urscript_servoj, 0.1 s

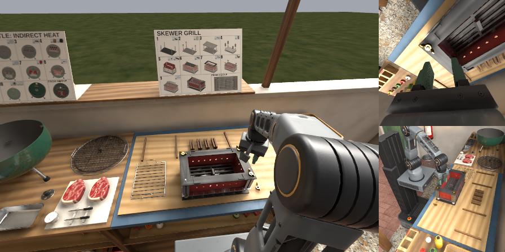R joints 20 3 118 0 59 10, 399 -121 225, 0 1 -100, 50 86 1, 40. Torso joints 460. Base. Camera 25 158 718, 77 -7 -63, -9 -100 0
servoj([0.3452, 0.0535, 2.0535, 0.0068, 1.0384, 0.1796])
rq_move(146)
set_torso([0.460])
set_base([0.000, 0.000, 0.0000])

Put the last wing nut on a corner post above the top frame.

servoj([0.4919, 0.1055, 2.0835, 0.0051, 0.9581, -0.2738])
